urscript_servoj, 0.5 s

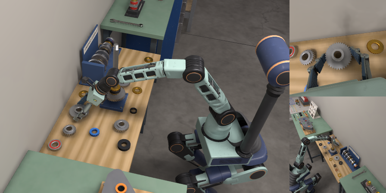R joints -11 32 -23 83 19 32 -10, 734 -72 24, 57 -9 -81, -15 -99 0, 93. Torso joints 12. Base. Camera 639 1014 1136, -15 -72 -68, -99 12 9
servoj([-0.1907, 0.5563, -0.4069, 1.4567, 0.3403, 0.5608, -0.1787])
rq_move(82)
set_torso([0.012])
set_base([0.000, 0.000, 0.0000])

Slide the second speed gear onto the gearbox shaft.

servoj([-0.2437, 0.4567, -0.4661, 1.3847, 0.2646, 0.7242, -0.0982])
rq_move(94)
